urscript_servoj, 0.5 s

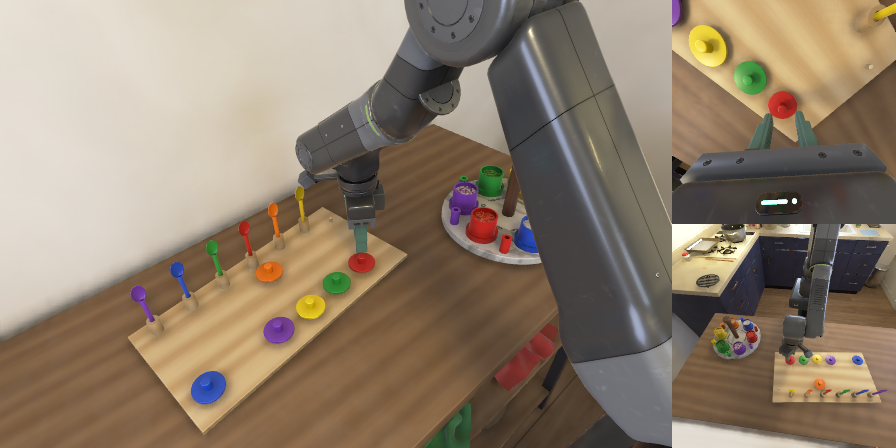R joints -5 49 77 0 54 124, 618 -16 79, 0 -1 -100, 88 -47 0, 32. Torso joints 503. Base. Camera 99 313 631, 68 -36 -64, -52 -85 -7
servoj([-0.0903, 0.8513, 1.3472, -0.0076, 0.9423, 2.1571])
rq_move(182)
set_torso([0.503])
set_base([0.000, 0.000, 0.0000])

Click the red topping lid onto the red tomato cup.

servoj([-0.0932, 0.8640, 1.3592, -0.0041, 0.9176, 2.1584])
